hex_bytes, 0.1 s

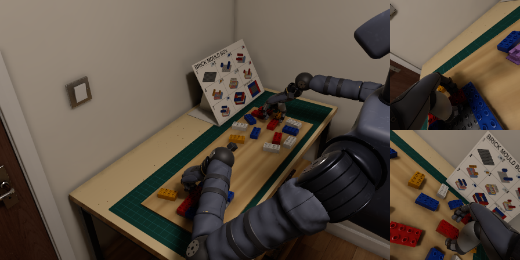R 316 800 1294, -1 100 0, -84 0 54, 47, tips 15 16 124, 24 78 125, 6 78 125, -10 40 66, -22 39 60. L -26 819 866, -1 100 1, 83 1 -55, 26, tips 14 -25 124, 23 -66 125, 5 -65 125, -10 -43 56, -22 -42 51. Camera 852, -2 55 84, 100 4 0

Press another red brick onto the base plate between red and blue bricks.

8028028008008007FF8058008008008008008008008008008008008008008008007F98027D58008007FFB9D8068268018037EE7F48017E2801800800800800800800
